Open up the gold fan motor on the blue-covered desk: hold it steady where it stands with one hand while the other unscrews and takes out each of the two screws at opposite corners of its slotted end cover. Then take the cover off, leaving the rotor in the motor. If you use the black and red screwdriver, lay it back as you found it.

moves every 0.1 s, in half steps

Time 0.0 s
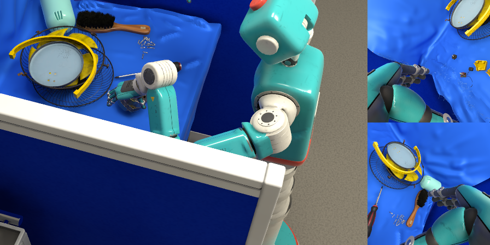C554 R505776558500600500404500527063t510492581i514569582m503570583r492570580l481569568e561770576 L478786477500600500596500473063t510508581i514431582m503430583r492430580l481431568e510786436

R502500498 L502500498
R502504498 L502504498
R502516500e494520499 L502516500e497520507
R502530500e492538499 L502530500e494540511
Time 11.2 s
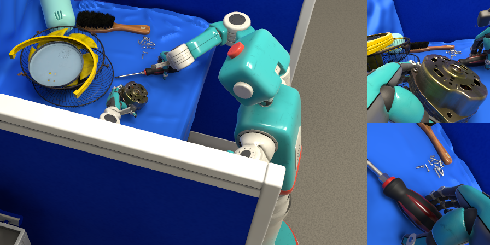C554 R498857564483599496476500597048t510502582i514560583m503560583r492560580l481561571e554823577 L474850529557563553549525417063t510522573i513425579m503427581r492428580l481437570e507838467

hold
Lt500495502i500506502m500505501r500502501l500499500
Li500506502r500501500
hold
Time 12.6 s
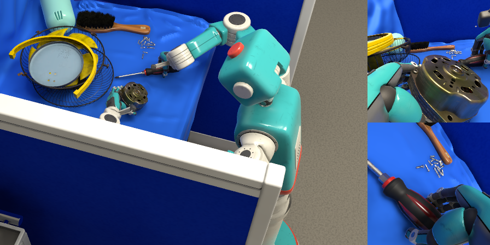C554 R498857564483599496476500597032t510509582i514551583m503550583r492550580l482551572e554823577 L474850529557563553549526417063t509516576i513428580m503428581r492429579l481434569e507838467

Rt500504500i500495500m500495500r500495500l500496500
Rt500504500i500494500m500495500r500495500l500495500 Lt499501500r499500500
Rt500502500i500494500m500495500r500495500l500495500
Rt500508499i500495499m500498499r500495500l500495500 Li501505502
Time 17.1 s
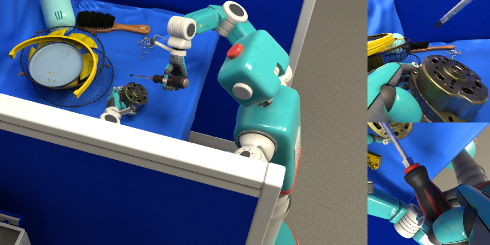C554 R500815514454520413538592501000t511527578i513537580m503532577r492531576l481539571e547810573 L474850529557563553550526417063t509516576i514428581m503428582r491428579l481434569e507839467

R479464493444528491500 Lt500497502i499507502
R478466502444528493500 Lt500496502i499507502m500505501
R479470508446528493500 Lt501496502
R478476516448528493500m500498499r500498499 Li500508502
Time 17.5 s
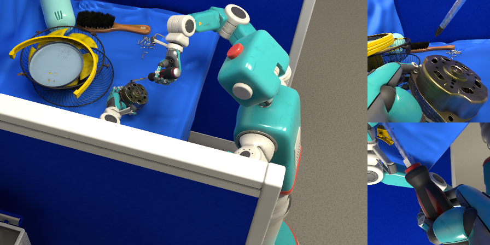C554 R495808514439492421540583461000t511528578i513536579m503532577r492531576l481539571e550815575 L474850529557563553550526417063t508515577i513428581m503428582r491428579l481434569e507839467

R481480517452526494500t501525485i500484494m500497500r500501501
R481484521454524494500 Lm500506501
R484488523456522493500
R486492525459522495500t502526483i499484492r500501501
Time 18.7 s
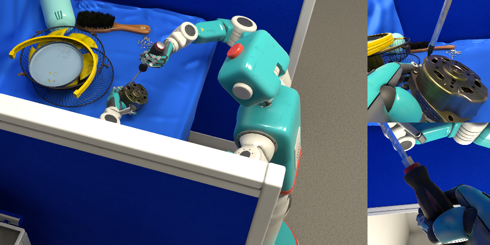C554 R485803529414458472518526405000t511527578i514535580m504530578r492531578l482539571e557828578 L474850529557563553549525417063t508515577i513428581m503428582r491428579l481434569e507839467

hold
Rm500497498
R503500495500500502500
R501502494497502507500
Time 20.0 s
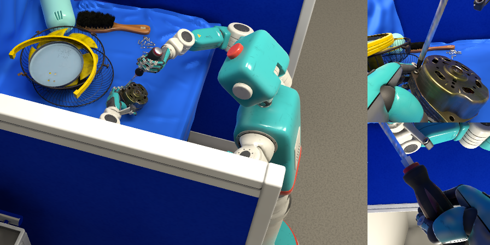C554 R483807529415453475515524404000t511527579i514536581m504530577r492531578l482539571e556833576 L474850529557563553549526417063t508516577i514428581m503429582r491428579l481434569e507839467

Rm500497497l499496499
R500500498500500498500 Lt500498500m500505501
hold
R497500496500500498500m500497498
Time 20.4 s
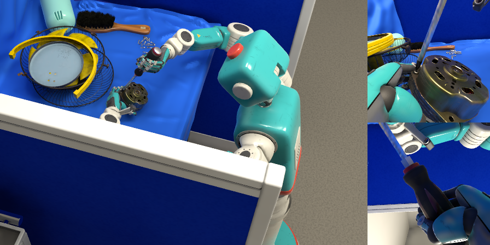C554 R482807529415454475515524404000t511527579i514536581m503528576r492531578l482538571e556833576 L474850529557563553550526417063t508516576i514428581m503429582r491428579l481434569e507839467

R497500496500500498500
R500500498500500498500
R502500498
hold
Rm500498499 Lt501498501
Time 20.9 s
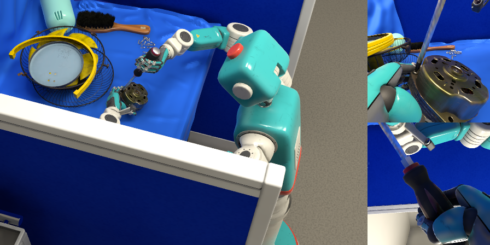C554 R482808529414455475515523404000t511527579i514536581m504529576r492531578l482539571e555833576 L474850529557563553550526417063t508516576i513428581m503429582r491428579l481434569e507839467

Lt501497502i501510503m500506501r500501500
Lt501495503i500511503
R502500498m500496496 Lt501494503m500507501
R502502498504496499500
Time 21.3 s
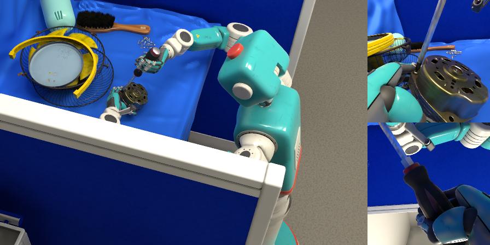C554 R482808529414455475515524404000t511527579i514536581m503528576r492531578l482539571e555833576 L474850529557563553550526417063t508515577i513428581m502429582r491429579l481434569e507839467

R501502496506490499500 Li500512503r500506502
R499500496508484501500m500498498 Lr501500500
R499500496510480500500 Lr501505501
R501502496512478500500
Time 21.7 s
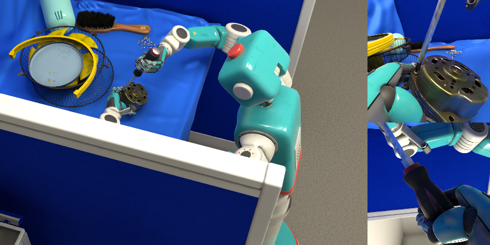C554 R482808528417457464525529408000t511527579i514535581m503528575r492531578l482538571e553832575 L474850529557563553550526417063t508515577i513429581m502429582r492430579l481434569e507839467

R501502496514476500500
R501502494514476500500
R503502493514474500500 Lt501500499i501509502m501506501r500504501
R503502495514474500500 L508502499498502500500t501503498i501507502m501504501r500503501
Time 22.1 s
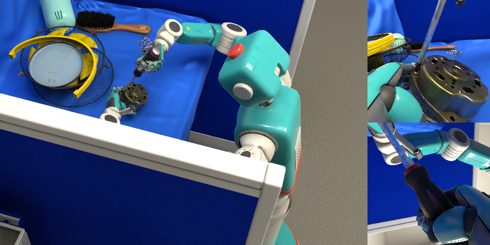C554 R482808526425462446541537416000t511527578i514535581m503528575r492531578l481538571e549830573 L474850529557563553550526417063t509515577i513429581m502429582r492430579l481434569e507839467

R503504495516474501500
R503504495516474501500 L510500498t500501500m500504501
R503502495514474500500 Lt499497502r500502501
R501502496514474500500 Lt500495503
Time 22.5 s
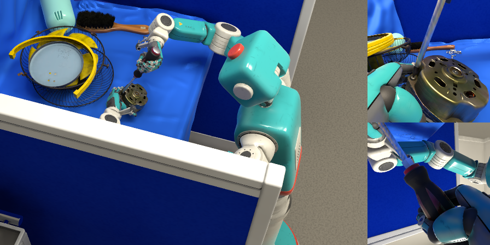C554 R483809525436468430555544429000t511528578i514535581m503528575r492531578l481536571e544827570 L474850528557563553549525417063t508518575i514430581m503429582r491431580l481434569e507839467

R503502495516474501500 Lt501494503m500505501
R503504495516474501500m500502503l501497500 Lt500494503i500508502m500506501
R503504495516474501500 Lt500493503i501509502m501507501
R505502495514476502500 Lt499492503i501510503m501508501r500503501
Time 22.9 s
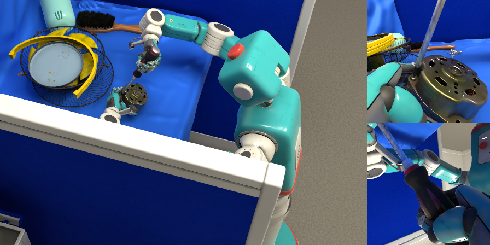C554 R483810525450476417567551445000t511528578i514535581m503529577r492531578l480536571e538823566 L474850528557563553550525417063t509516577i513429581m502428582r491430580l481434569e506839467

R506502497511480502500m500500501l503496499 Lt499491503i501511503
R504502497506488501500 Lt499490503i501512503m501509501r500504501
Lt499489504i500514503
hold
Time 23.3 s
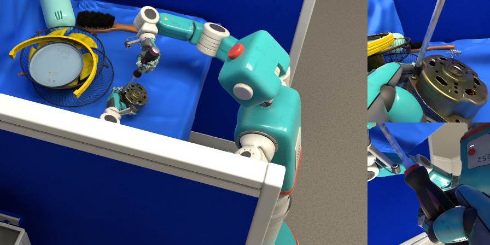C554 R483810524457480412571553454000t511528578i514535580m503529577r492531578l481535571e535821563 L474850528557563553549525417063t508515577i514429581m503428582r491430580l481434569e506839467

Lt500488504i500515503m500510501
R504498499500500500500
R506498499
R506498497
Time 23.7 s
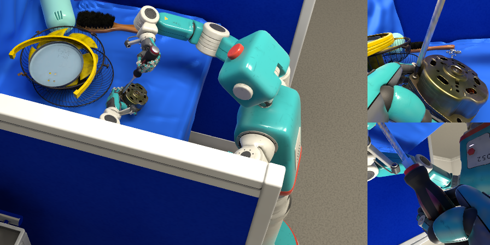C554 R484809524457480412571553454000t511528578i514535580m503529577r492531578l481535571e535821563 L474850528557563553549525417063t509515578i514429581m502428582r491430580l481434569e506839467

R508496497500500502500 Lt497488503r501505501
R505496495500502502500
R502496486502522500500
R498498474500542498500 Lt496489503m501511502
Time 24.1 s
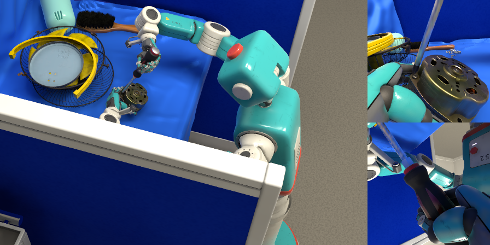C554 R483809523452481415568553450000t511528578i514535580m503529577r492531578l482535571e537821565 L474850528557563552549525417063t509515578i514429581m502429582r492430580l481434569e506839467

R499496482488554500500
R500496498476558502500
R501496506470558505500
R501498506470556505500
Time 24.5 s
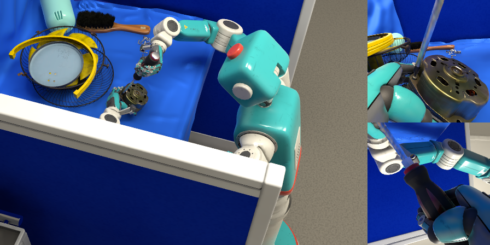C554 R482808522422471444541544420000t511528578i514535580m503529577r492531578l482535571e548827573 L474850529557563553549525417063t508515578i514430581m503429582r492430580l481434569e506839467

R501498506474548504500 L508502499
R501498504480538503500 Lt499490503
R502498502488524502500
R502498500494510501500
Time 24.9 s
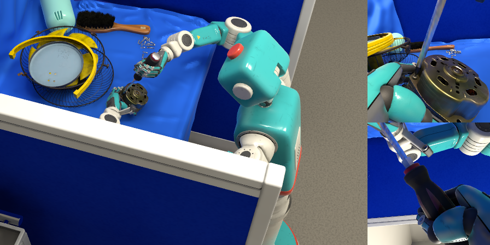C554 R481808524411463473515532406000t511528578i514535580m503529577r492531578l482535571e554827576 L474850528557563553549525417063t508515578i514430581m503429582r492430580l481434569e506839467

hold
hold
hold
R502498500500502500500
R502498498502504500500
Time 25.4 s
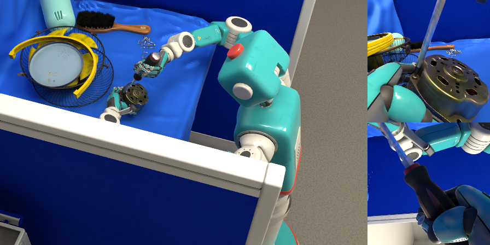C554 R481808524411462475514531406000t511528578i514535580m503529577r492531578l482535571e554827576 L474850528557563553549525417063t508515578i514430581m503429582r492430580l481434569e506839467

R502500498 Lt499491502i499514502r500505501
R500502498502498500500
R501504496511478496500
R503504491524456496500
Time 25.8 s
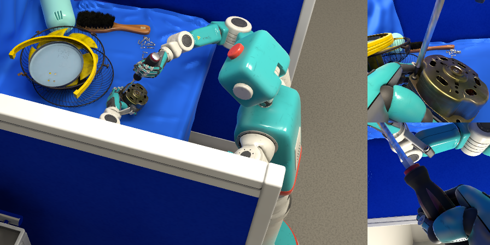C554 R481809524412464469519534408000t511528578i514535580m503529577r492531578l481535571e553827576 L474850528557563553549525417063t508515578i514430581m503429582r492430580l481434569e506839467

R504504489530444497500
R505502491530442497500
R507504491530442495500
R507504491530442495500
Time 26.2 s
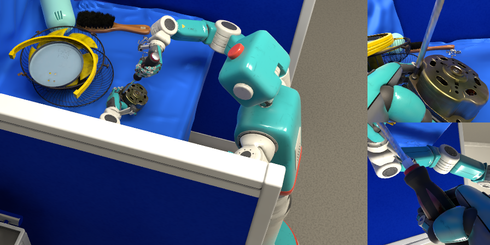C554 R482809521432478430553551432000t511528578i514534580m503529577r492531578l481535571e543825570 L474850528557563553549525417063t508515578i514430581m503429582r492430580l481434569e506839467

R509504492532442497500 Lt501491503i499514503m500511501r500506502
R509504492530446497500
R507502495518466499500
R508500497 Lr500505501
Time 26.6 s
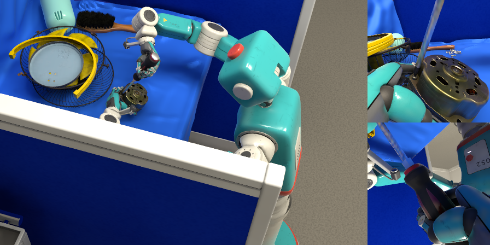C554 R484810519460494408573559465000t511528578i514534580m503529577r492531578l481535571e533817561 L474850528557563553549526417063t509515578i514430581m503429582r492431580l481434569e506839467

R508496499l503497499
R508494499498504500500
R502492500484530503500
R498492502468558505500 Lt498491502
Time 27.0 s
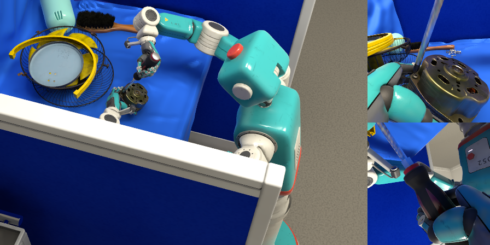C554 R484810520453490412569558457000t511528578i514534580m503529577r492531578l483535571e536819564 L474850529557563553549525417063t510515578i514430581m503429582r492431580l481434569e506839467

R499492506463572506500
R499494508461574507500e569536547
R497496509460574505500 Lt497491502
R497496509462570504500
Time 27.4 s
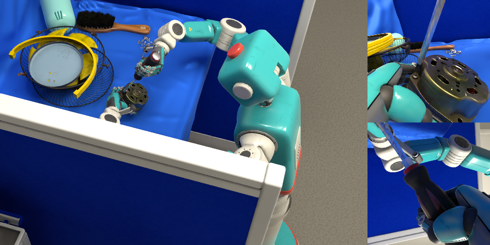C554 R481808522417469454532541414000t511528578i514534580m503529577r492531578l483535571e550827575 L474850529557563553549525417063t510515578i514430581m503429582r491431580l481434569e507839467

R501496506474544504500
R502496502490518504500
R500500498498504502500l501498499
R500502498
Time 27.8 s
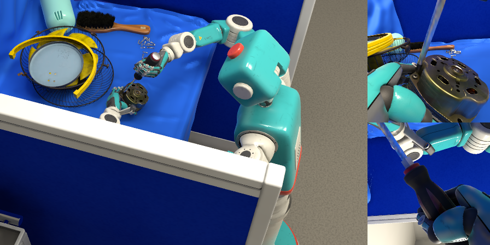C554 R481808524410463476513531406000t511528578i514534580m503529577r492531578l483535571e554826577 L474850529557563553549525417063t509515578i514430581m503429582r491431580l481434569e507839467

R500502498
R500502498502496500500 Lt496491503i500515503
R501504494514478498500
R502504489524456496500
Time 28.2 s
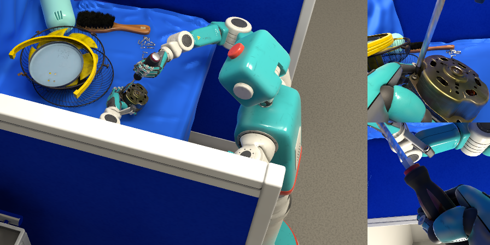C554 R481809524412464468519535408000t511528578i514534580m503529577r492531578l482535571e553828576 L474850529557563553549525417063t507516577i514430582m503429582r491431580l481434569e507838467

R504502489530446495500
R505502491530442497500
R507504491530442497500 Lt500491502m501511501
R509502490530442497500
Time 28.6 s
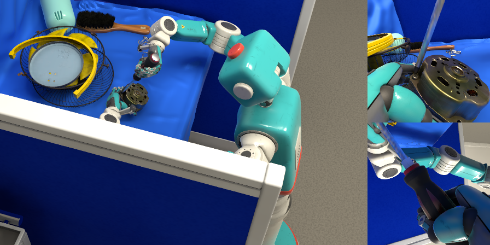C554 R482810521429476434550549428000t510528578i514534580m503529577r492531578l483536571e543826570 L474850529557563553549525417063t507516578i514430582m503429582r492431580l481434569e507838467

R511500492530444495500
R511500492528448495500
R509500492518466499500t503525484l500498499
R507498495
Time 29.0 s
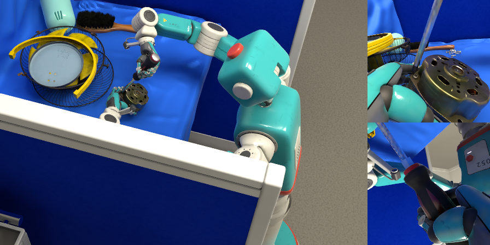C554 R484811519461494408573559465000t511528578i514534580m503529577r492531578l483536571e533818561 L474850529557563553549525417063t509515577i515430582m504429582r492431580l481434569e507839467

R508494499502498500500
R508490499498504500500 Lt499491503i498514502m499510501
R504492499484532501500
R499494504468560503500
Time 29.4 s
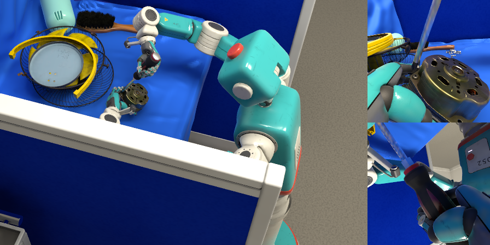C554 R484809519453490412569558457000t511529578i514534581m503529577r492531578l483536570e536819564 L474850529557563553549525417063t509515578i514431582m503429582r492431580l481434569e507839467

R497494509463572506500
R497494509461576507500
R497496509460576505500
R499496508463570506500i498487493l499498500
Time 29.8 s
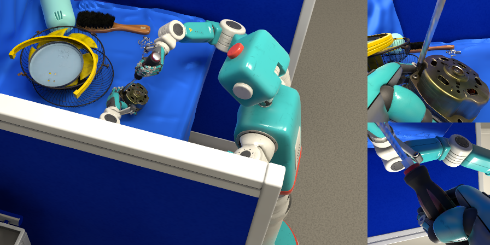C554 R481808523416469455531541414000t511529578i514534581m503529577r492531578l483536570e550828574 L474850529557563553549525417063t509515578i514430581m503429582r492431580l481434569e507839467

R501496506475544506500
hold
R502498498
hold
hold
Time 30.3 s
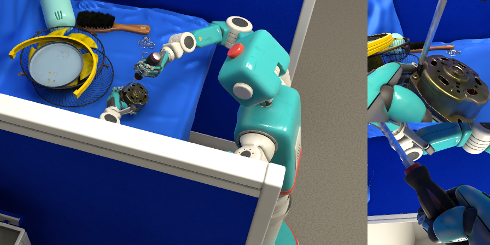C554 R481808524411463475513531406000t511529578i514534580m503529577r492531578l482536571e554827576 L474850529557563553549525417063t509515578i514430581m503429582r492431580l481434569e507838467

R500500498498500500500
R498500498496498499500 Lm501511502r501505501
R500502498
R500504498500498500500
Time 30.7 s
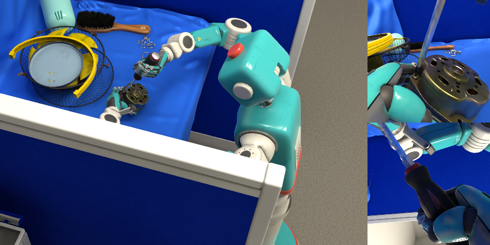C554 R481808524411463475514529405000t511529578i514534580m503529577r492531578l482536571e553829576 L474850529557563553549525417063t509515578i514430581m503429583r492431580l481434569e507838467

R501502496510484500500
R501502492518466497500
R502504489526450496500l501497499
R506504489532440497500
